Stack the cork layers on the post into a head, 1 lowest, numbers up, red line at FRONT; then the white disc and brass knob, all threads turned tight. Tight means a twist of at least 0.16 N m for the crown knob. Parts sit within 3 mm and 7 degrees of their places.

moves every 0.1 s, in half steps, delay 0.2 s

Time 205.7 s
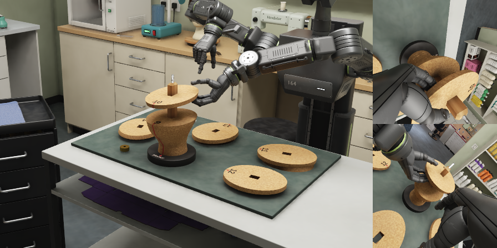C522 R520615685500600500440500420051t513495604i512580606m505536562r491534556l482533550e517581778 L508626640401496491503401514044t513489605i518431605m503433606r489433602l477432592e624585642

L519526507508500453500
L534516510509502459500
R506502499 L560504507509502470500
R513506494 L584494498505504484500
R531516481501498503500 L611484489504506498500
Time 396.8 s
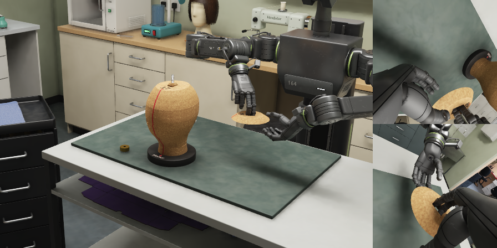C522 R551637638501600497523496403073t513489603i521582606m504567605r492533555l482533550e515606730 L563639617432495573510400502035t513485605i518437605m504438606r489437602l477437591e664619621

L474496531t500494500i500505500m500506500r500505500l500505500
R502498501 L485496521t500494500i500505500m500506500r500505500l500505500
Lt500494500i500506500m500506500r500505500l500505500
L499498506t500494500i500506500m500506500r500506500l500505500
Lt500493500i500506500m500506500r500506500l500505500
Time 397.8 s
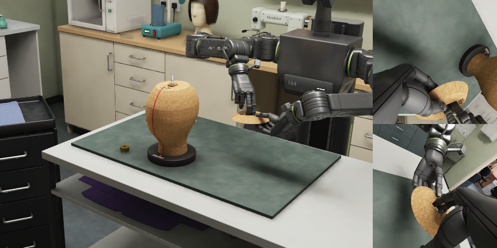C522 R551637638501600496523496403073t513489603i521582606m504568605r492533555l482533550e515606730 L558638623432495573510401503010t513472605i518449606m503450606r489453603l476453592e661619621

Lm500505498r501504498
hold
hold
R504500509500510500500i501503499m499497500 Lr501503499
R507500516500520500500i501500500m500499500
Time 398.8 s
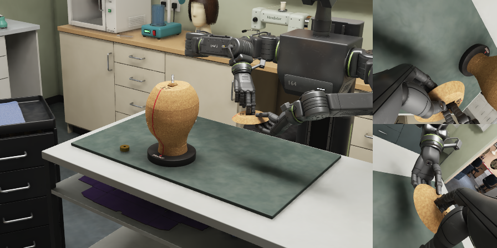C522 R552637641501600496506496400080t513488603i521584606m504576606r492533555l482533550e514604732 L558638623432495573510401503008t514471605i517449605m503452605r490454603l477455591e661619621

Rt500501500i500504499m500512499
Rt500503501m500516499
Ri499502500m501513499
Rt500502501i499501500m501509499 Lt499485494
hold
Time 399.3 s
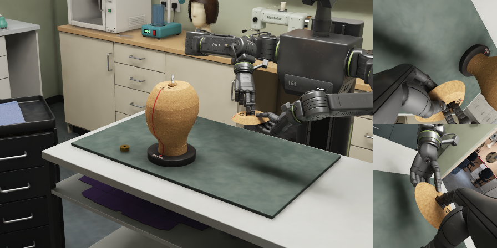C522 R552637642500600497502497400081t513488603i520590604m505593605r492533555l482533550e514604732 L558638623432495573510401503008t514471605i517449605m503451605r490454603l477455591e661619621

hold
R501496503m500502499
R501490503m500501499
R501482503i500498501m501500500
R501472503m500499500
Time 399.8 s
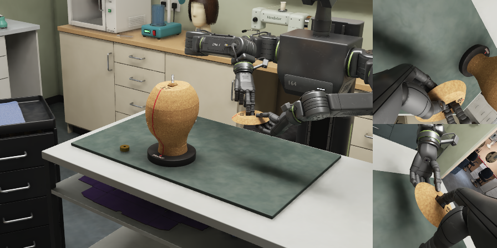C522 R552637642500600497502497400081t513489603i520590604m505594604r492533555l482533550e514604732 L558638623432495573510401503008t513471604i517449605m503451605r490454603l477455591e661619621

R497462508500502500500e501478506 Lt498486495r500503498
R491456518500506500500m500497501
R476454539500516500500m500497501 L500496504
R459454562500526500500i500501500e487466558 L495492504500496500500
R437456590503538499500e484454589 L482474510500488500500
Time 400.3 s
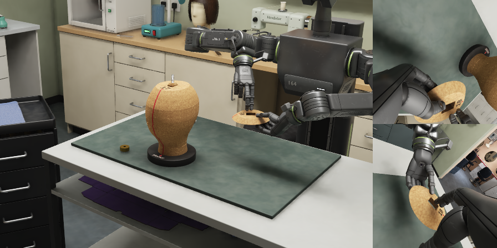C522 R550629645500600497497497400081t513489603i520589604m506591605r492533555l482533550e514600734 L558638623432495573510401503008t513471604i517449605m503452605r489454602l477455591e661619621

R418456612503548499500e487442619 L466454517500478500500
R408458629503554499500e496438634 L445426524500464500500
R403458635503558499500e506442641 L427404530500452500500
R406460632504558498500e517448635 L411384536500444500500
R412464622504554498500e522460620 L402376540500438500500
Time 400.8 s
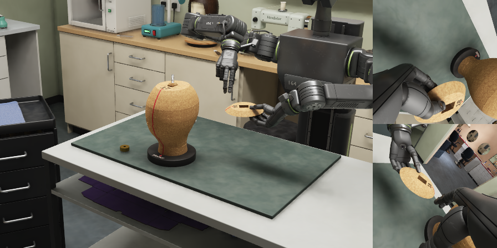C522 R535621665499600498468498405081t513489603i520588605m505590605r492533555l482533550e512589757 L550629625420496560509400504008t513471604i517449605m503452605r489454602l477455591e660613621

R427472601504544498500e522472596 L392380541502436501500
R445478577503534499500e519482568 L384394543501434503500e410362557
R466486550503522499500e514486542 L372420547501434503500
R483492527e511488521 L362444551501434503500
L362466548499438502500
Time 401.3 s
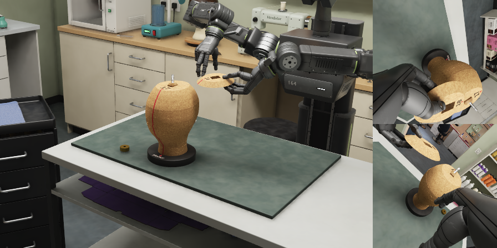C522 R520616684500600499442500418081t513489603i520588605m505590605r492533555l482533550e515583776 L527607632402496521506400507008t513471604i517449605m503452605r489454602l477455591e645589629

L370480546499444502500
L397488537499456502500e381488603
L425492529499466502500e412514572
L459496517
L483498508501488503500
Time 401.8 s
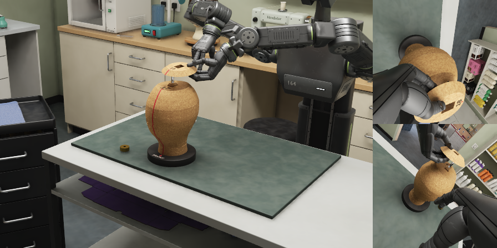C522 R519616685501600500440500420081t513489603i520588605m505590605r492533555l482533550e516582778 L502603639401496487503400509008t513471604i517449605m503452605r489454602l477455591e620578650

hold
L502498501
hold
R502498501
Lt497486495i501509497r500502499
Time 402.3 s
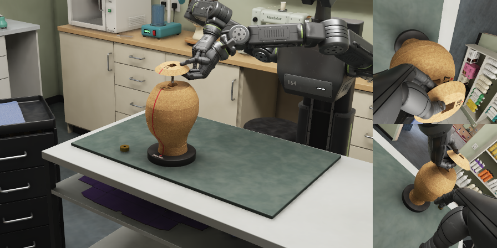C522 R519616685501600500440500420081t513489603i520588605m505590605r492533555l482533550e516582778 L499603639402495482504400508008t513471604i517449605m503452605r489454602l477455591e617579652

hold
R504498500 L506500499
R506496499 L508500498
Li499507498m501504499
hold
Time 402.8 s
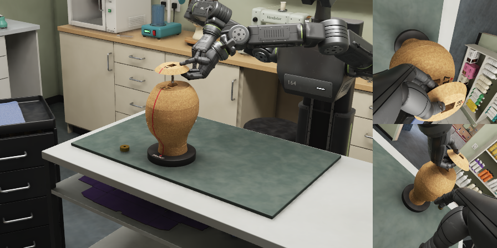C522 R519616685501600500440500420081t513489603i520588605m505590605r492533555l482533550e516582778 L499603639402495482504400508008t512472604i518450605m503451605r489454602l477455592e617579652

hold
hold
hold
L506498499 B500499500
L508498498t499486495i500508497m500504498 B500497500
L512498496 B501495500
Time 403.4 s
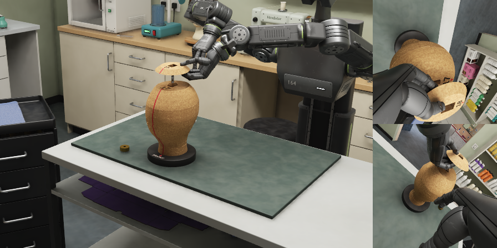C522 R519615685500600500440500420081t513489603i520588605m505590605r492533555l482533550e516582777 L500603639402495482504400508008t512472604i518450605m504451606r489454602l477455592e617579652

L516498493 B501493500
R502500501 L521498489 B501492500
L525498487 B501490500
L530498486 B501488500
L533498485 B501487500
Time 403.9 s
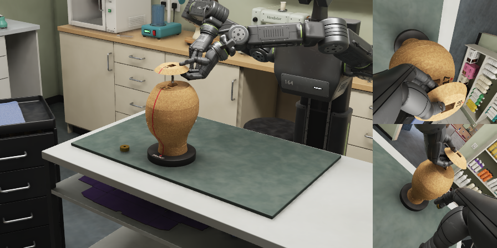C522 R516616687501600500440500420081t513489603i520588605m505590605r492533555l482533550e513582779 L499603639402495482504400508008t512472604i518450605m504452606r489454602l477455592e616578652

L534498483 B501486500
L536498480t500486496i499507498 B502485500
L539500479 B502485500
L540500478 B502485500
L542498479 B502484500
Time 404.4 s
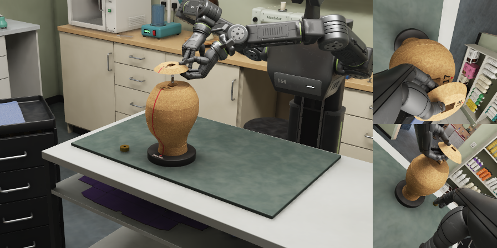C522 R509616691501600500440500420081t513489603i520588605m505590605r492533555l482533550e506582783 L498603640402495482504400509008t512472605i518450605m504451606r489454602l477455592e616576652

L542496479 B502484500
L539498479 B501485500
L539498479 B501485500
L538500481t501485495 B502486500
L535498482 B502487500
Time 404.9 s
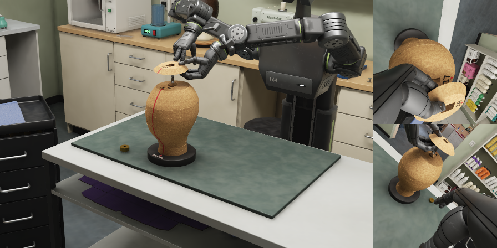C522 R501615696501600500440500420081t513489603i520588605m505590605r492533555l482533550e499582788 L499603640402494482504400508008t512472605i518450606m504451606r489454602l477455592e616574652

L531500481 B501489500
L528498485 B501490500
L526498488 B501492500
L521498492 B501493500
L517498492 B500495500
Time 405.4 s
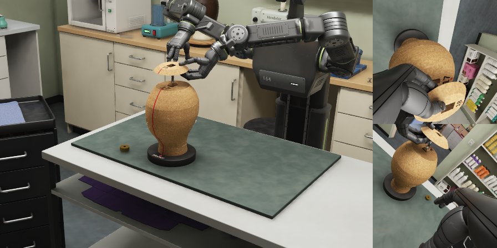C522 R497616698501600500440500420081t513489603i520588605m505590605r492533555l482533550e493582791 L499603639402495482504400509008t513472605i518450606m504451606r489454602l477455592e616573652

hold
L508498498
hold
hold
hold
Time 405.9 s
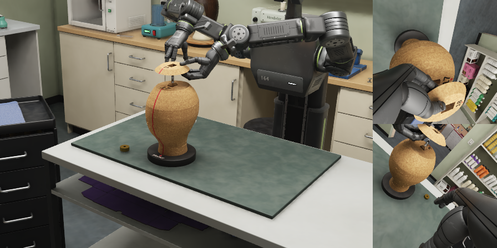C522 R496615699500600500441500420081t513489603i520588605m505590605r492533555l482533550e492582792 L500603639402495482504400508008t513472605i518450606m504451606r489454602l477455592e617573652

hold
hold
hold
L503496499500498493500
L503494499501498484500
L498490499502496471500
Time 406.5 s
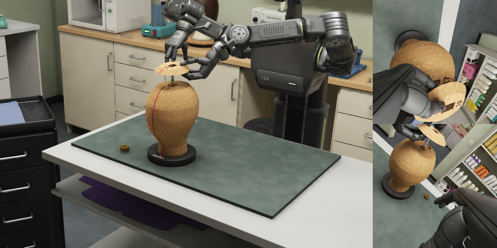C522 R496616699501600500440500420081t513489603i520588605m505590605r492533555l482533550e492582792 L500603639402495482504400508008t513472605i518450606m504451606r489454602l477455592e617573652

L497490501502496459500
L497496501504496453500
L496504502505498454500
L499516502506498464500
L501522503505498477500
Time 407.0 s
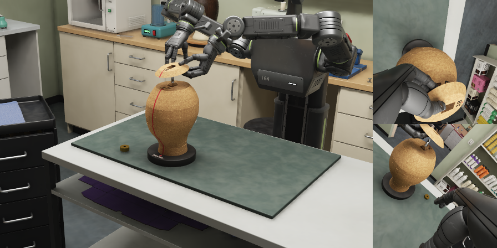C522 R496616699501600500440500420081t513489603i520588605m505590605r492533555l482533550e492582792 L499603638404518479480402507008t513472605i518450606m504451606r489454602l477455592e608574657

L503522502
L504516500
L504510500
hold
hold
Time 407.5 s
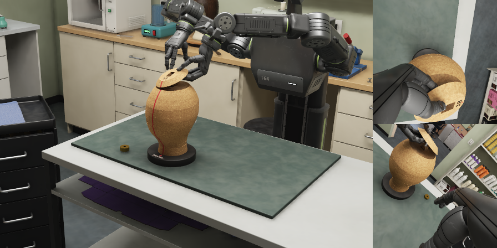C522 R496616699501600500440500420081t513489603i520588605m505590605r492533555l482533550e492582792 L499607638407531479467406504008t513472605i518450606m504451606r489454602l477455592e604576658

hold
hold
R504508505500494500500 L503498499501500498500t500493498i500504499m500502499r500502499
R504520512500484500500 L503498499502500497500t499500500i500501500m500501500r500501500
R507540523500468500500 L500498500501500494500t500501500i500499500m500499500r500499500l500499500
R507560535500452500500 L499496502504500490500t500501500i500498500m500498500r500498500l500498500
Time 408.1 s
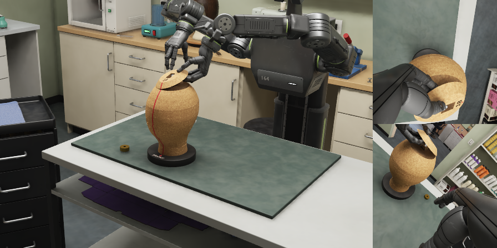C522 R496616699501600500442500419081t513489603i520588605m505590605r492533555l482533550e492583793 L498608638408532479467406504009t513472605i518449606m504451606r489454602l477455592e604576659

R509580546500436500500 L497498501503500488500t500501500i500497500m500497500r500497500l500497500
R510596551500424500500 L497498501505500484500t500502500i500497500m500497500r500496500l500496500
R512604557499418502500 L496500500505500484500t500507500i500493500m500491500r500489500l500490500
R513608558499416502500 L496500500506500483500t500512499i500488499m500487499r501485500l499485501
R512604557499418502500 L496500500505500484500t500514499i500486499m500486499l500482500
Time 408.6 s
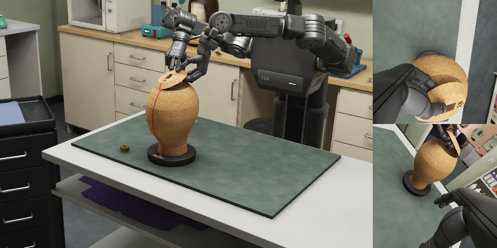C522 R497631707501600501477501403081t513489603i520588605m505590605r492533555l482533550e491599805 L498608638410540480459409502015t513475605i518446606m504448606r489450602l477451591e598578662

R512598552500422500500 L497500501504500486500m500490500r501489500l501488500
R510582544498434499500 L503498502504500490500i500495500m500494500r500493500l501491499
R508564536498448499500 L511500505504500493500t500502500i500499500m500494500
R507540523500466500500 L524500508m499494500e512500484
R506522513 L536498511501500498500m499493500e534488472
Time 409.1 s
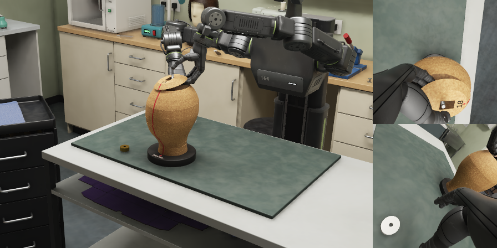C522 R498650717500600500529500404081t513489603i520588605m505590605r492533555l482533550e494611813 L496608638415549482450413499043t513489604i518431605m504436605r490433602l477431592e592580667

R504508505 L548498514m499493501e554476463
L559500516497504501500m500492501e565468460
L570502513494512499500m500493501
L577502508488524497500m500501500
L586504497479538496500m500504500
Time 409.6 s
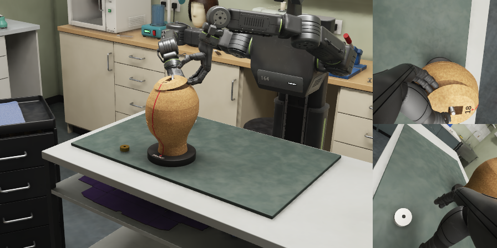C522 R499655720500600500539500408081t513489603i520588605m505590605r492533555l482533550e494612814 L505608641415550483449414500047t513490604i518432605m503428605r489431602l477430591e603576660

L593506490471552494500
L599506482463562491500
L603506479460568489500
L601506478456572487500
L601506478457572485500
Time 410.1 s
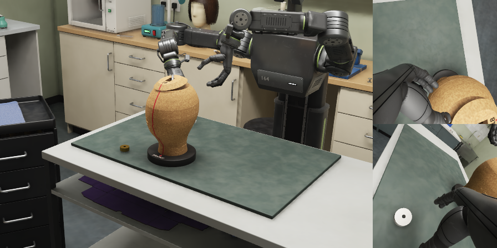C522 R499655720500600500539500408081t513489603i520588605m505590605r492533555l482533550e494612814 L523609639415552502452420535045t513490604i518432605m503432606r489431602l477430591e623573650

L601506478456572484500
L601506478455570481500e596508482
L600506480453570480500
L600506480453568478500
L600504480454568476500
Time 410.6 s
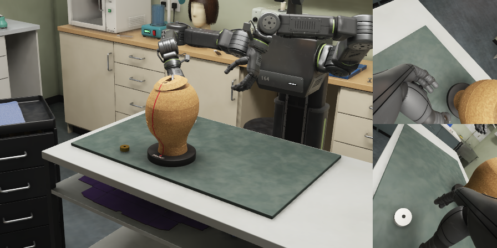C522 R499655720500600500539500408081t513489603i520588605m505590605r492533555l482533550e494611814 L543611636428565523472442576045t513490604i518432605m503432606r489431602l477430591e644574645

L599504482455568474500
L599504482454568471500e581512506
L598506483454568469500e578510511
L598506483455566467500e577512513
L597506485453566466500e574512518
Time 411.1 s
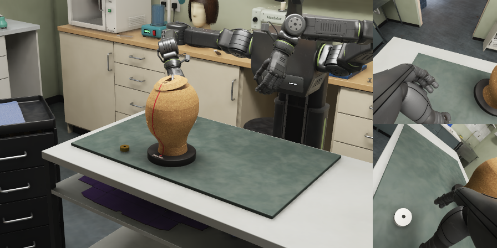C522 R499655720500600500539500408081t513489603i520588605m505590605r492533555l482533550e494611814 L564613632454585527506472596045t513490604i518432605m503432606r489431602l477430591e661577646

L597506485454564464500e572510521
L596506487455564462500e569514522
L587506489460558463500e560518517
L576506491466550467500e551522513
L558504494474538474500
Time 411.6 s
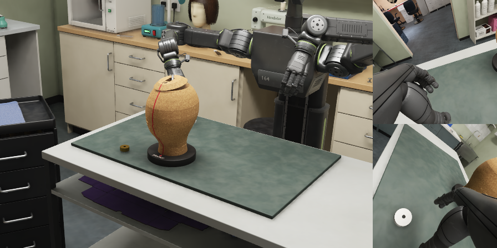C522 R499655720500600500539500408081t513489603i520588605m505590605r492533555l482533550e494612814 L582615629483598513541495591045t513490604i518432605m503432606r489431602l477430591e676580650

L540502497483526482500
L523500498
hold
hold
hold
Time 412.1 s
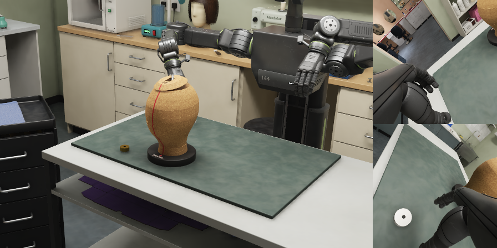C522 R499655720500600500539500408081t513489603i520588605m505590605r492533555l482533550e494611814 L592616627499600500560500580045t513490604i518432605m503432606r489431602l477430591e681583651

hold
hold
hold
R501500503 L500500504
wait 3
L502498501
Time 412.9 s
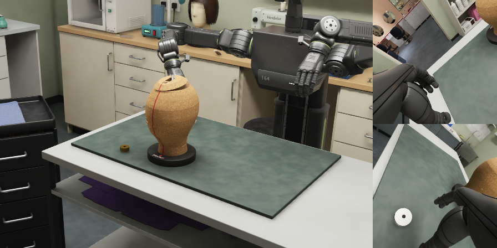C522 R499655720500600500539500408081t513489603i520588605m505590605r492533555l482533550e494611814 L592616627500600500560500580045t513490604i518432605m503432606r489431602l477430591e681583651

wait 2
R504488490500506500500
R507474478500512500500
R511452455499526502500
R515430434499540502500
R521406414500554500500
R524390397498564499500e477406405
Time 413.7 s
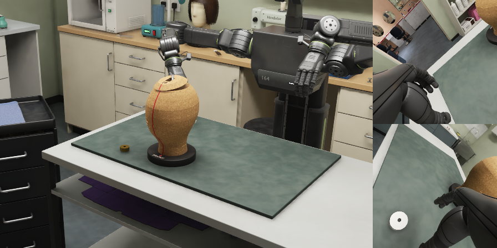C522 R500650715500600501531501405081t513489603i520588605m505590605r492533555l482533550e492608809 L591616627500600500560500580045t513490604i518432605m503432606r489431602l477430591e681583651

R528380388497570501500
R528376383497574501500
R529374382497574501500
R528374380497576501500e535372361
R524382376497576501500e553378354
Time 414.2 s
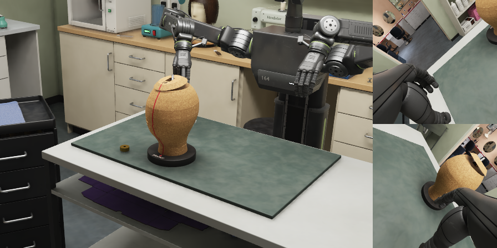C522 R504628694500600501487501401081t513489603i520588605m505590605r492533555l482533550e490587787 L591616627500600500560500580045t513490604i518432605m503432606r489431602l477430591e681583651

R518394370497576501500e569390348
R512414361497574501500e591402340
R501432355499572502500e604424334
R496454363498566503500e604450341
R494474378498556503500e599474357
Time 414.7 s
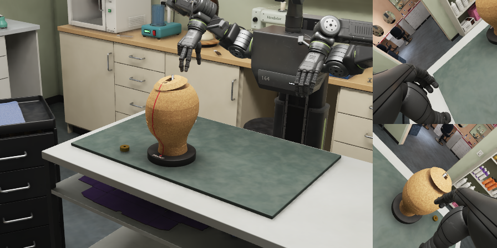C522 R507607668501600501440502420081t513489603i520588605m505590605r492533555l482533550e504565757 L592616627500600500560500580045t513490604i518432605m503432606r489431602l477430591e681583651

R492496410496542502500e574494393
R494510442496528502500e548506426
R494518472e523510460
R495520490e508508479
hold
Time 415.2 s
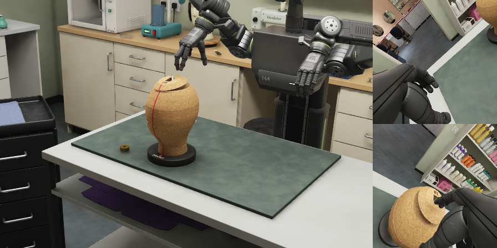C522 R507604647500600501417500444081t513489603i520588605m505590605r492533555l482533550e518562737 L592616627500600500560500580045t513490604i518432605m503432606r489431602l477430591e681583651

hold
R501502503500500500500
hold
R500500504
hold
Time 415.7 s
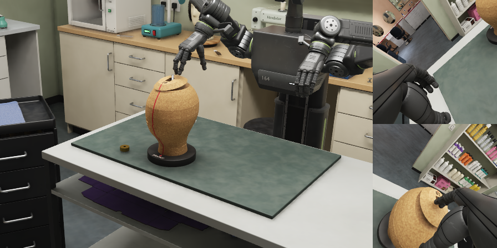C522 R506606646500600500416500445081t513489603i520588605m505590605r492533555l482533550e518562736 L592616627500600500560500580045t513490604i518432605m503432606r489431602l477430591e681583651

hold
hold
hold
R499498506
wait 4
R499502502
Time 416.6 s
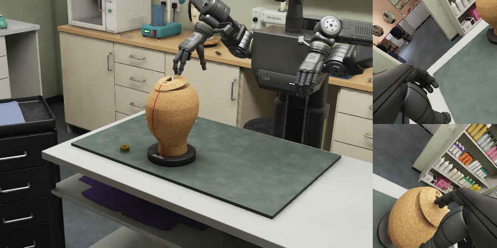C522 R506606647500600500416500445081t513489603i520588605m505590605r492533555l482533550e518562736 L592616627500600501560500580045t513490604i518432605m503432606r489431602l477430591e681583651

R499504502
R500508504
R500512504
R500512504
R500514504
R501514503
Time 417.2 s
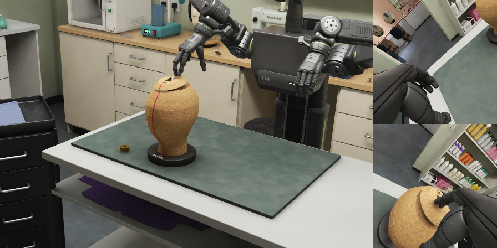C522 R506608647500600500417500445081t513489603i520588605m505590605r492533555l482533550e518563736 L592616627500600501560500580045t513490604i518432605m503432606r489431602l477430591e681583651

R501514503
R499498502
hold
hold
hold
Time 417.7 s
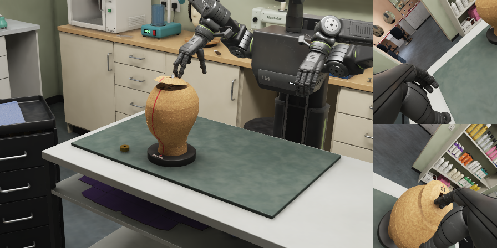C522 R506609647499600500416499445081t513489603i520588605m505590605r492533555l482533550e517563736 L592616627499600500560500580045t513490604i518432605m503432606r489431602l477430591e681583651

hold
hold
R500500504
R500502504
R501504506
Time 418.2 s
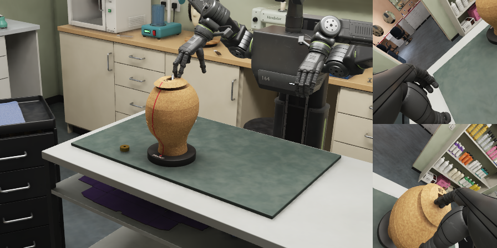C522 R506609646499600500416500445081t513489603i520588605m505590605r492533555l482533550e517563736 L592616627500600500560500580045t513490604i518432605m503432606r489431602l477430591e681583651

R501506506
R501508506
R501510506
R502512504
R502514504m500499500
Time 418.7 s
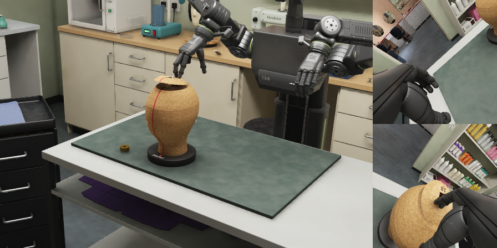C522 R507609647499600500417499445081t513489603i520588605m505591605r492533555l482533550e517563736 L592616627499600500560500580045t513490604i518432605m503432606r489431602l477430591e681583651

R501514506
R500516504m500497501
R500516504m500496502
R497500501500500500500m500495503
R496500500502500497500m500494503
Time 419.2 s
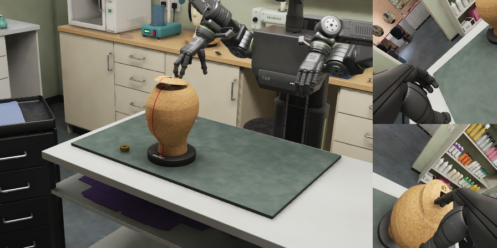C522 R507610647498600499416498445081t513489603i520588605m505593603r492533555l482533550e517563737 L592616627499600500560500580045t513490604i518432605m503432606r489431602l477430591e681583651

Rm500493503
hold
hold
hold
R498500503502500497500
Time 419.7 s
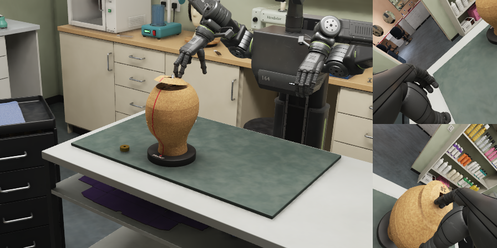C522 R507609647498600499416498445081t513489603i520588605m505590606r492533555l482533550e517563737 L592616627499600500560500580045t513490604i518432605m503432606r489431602l477430591e681583651

R498492503
R498482511502496497500m501495501
R500474523502492497500
R503472552499480497500m500501499
R508482581499466497500m499503499
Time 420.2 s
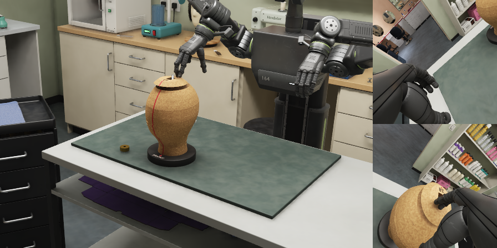C522 R506607648500600500418500443081t513489603i520588605m506585607r492533555l482533550e516563738 L592616627500600501560500580045t513490604i518432605m503432606r489431602l477430591e681583651

R509502614499452497500m499504499e435496627
R508524637499440497500e422516652
R505550647499432497500e417544663
R499572648501426498500
R492592641501424498500
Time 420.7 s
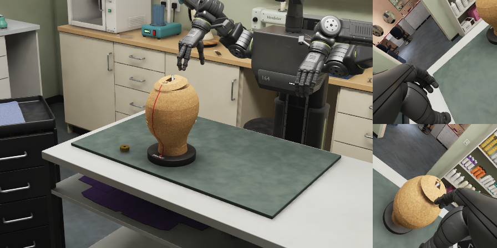C522 R507610672500600499443500417081t513489603i520588605m505589606r492533555l482533550e504563762 L592616627499600501560500580045t513490604i518432605m503432606r489431602l477430591e681583651

R486608632501424498500
R481618628501424498500
R481622625499426497500
R479624624501426498500
R479622624501426498500
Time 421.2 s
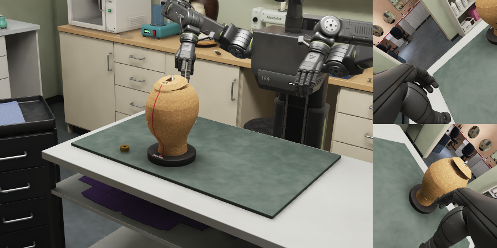C522 R504629695501600500487500401081t513489603i520588605m505589606r492533555l482533550e491587792 L592616627500600501560500580045t513490604i518432605m503432606r489431602l477430591e681583651

R480614615501430498500
R484600601501438498500
R486578579501452498500
R491556556501466498500
R496532533
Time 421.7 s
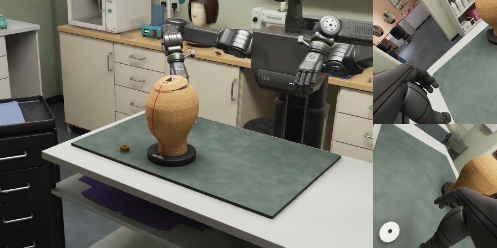C522 R500652718502600501534500406081t513489603i520588605m505589606r492533555l482533550e493609811 L591616627500600500560500580045t513490604i518432605m503432606r489431602l477430591e681583651

hold
hold
hold
hold
hold
hold
